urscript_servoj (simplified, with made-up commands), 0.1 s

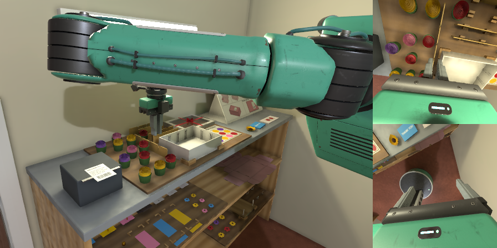R joints 144 80 -126 124 -73 100 -137, 412 -406 1074, 0 0 -100, 0 -100 0, 110. L joints 96 54 -105 105 -89 79 -116, 569 296 896, 0 0 -100, 23 -97 0, 12. Torso joints 591. Base. Camera -106 654 1195, 77 -55 -33, -57 -82 4
right: servoj([2.5179, 1.3912, -2.1987, 2.1710, -1.2712, 1.7390, -2.3872])
right: rq_move(0)
left: servoj([1.6809, 0.9482, -1.8347, 1.8342, -1.5523, 1.3827, -2.0293])
left: rq_move(227)
set_torso([0.591])
set_base([0.000, 0.000, 0.0000])

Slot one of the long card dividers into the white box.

left: servoj([1.6774, 0.9522, -1.8361, 1.8373, -1.5560, 1.3796, -2.0295])
set_base([0.000, 0.000, 0.0001])
